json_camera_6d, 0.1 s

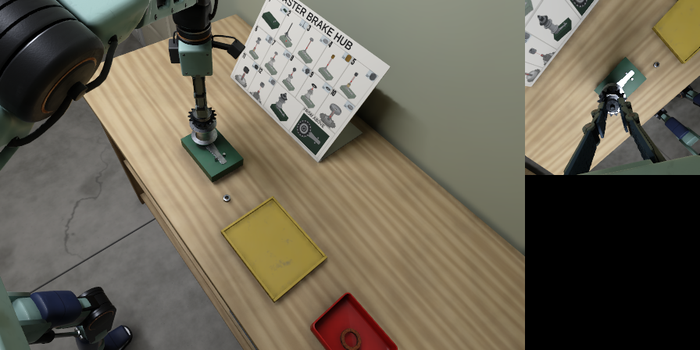R -144 -167 757, -9 54 84, 13 84 -52, 25. Base. Camera 1573, 8 -54 -84
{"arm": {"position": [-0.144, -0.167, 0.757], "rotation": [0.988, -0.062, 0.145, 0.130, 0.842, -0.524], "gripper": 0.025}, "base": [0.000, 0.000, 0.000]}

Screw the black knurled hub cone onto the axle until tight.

{"arm": {"position": [-0.143, -0.167, 0.757], "rotation": [0.939, 0.327, -0.110, -0.333, 0.779, -0.531], "gripper": 0.000}, "base": [0.000, 0.000, 0.000]}
